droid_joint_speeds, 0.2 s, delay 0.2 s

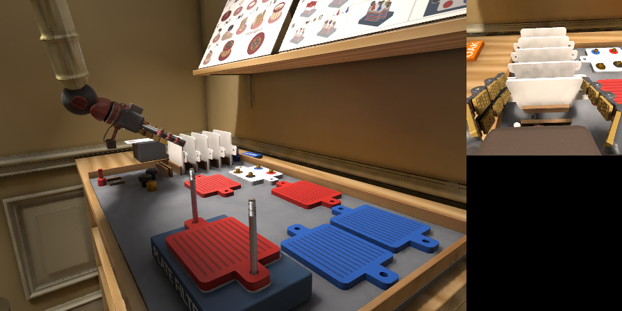R joints -64 56 30 78 64 -52 -17, 518 551 108, 85 13 -50, 16 -99 0, 119. Torso joints 426. Camera 350 -313 252, 38 90 -23, 92 -39 -4

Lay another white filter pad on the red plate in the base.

[0.22, -0.41, -0.01, 0.39, 0.04, 0.61, -0.17, 0.13, 0.000]
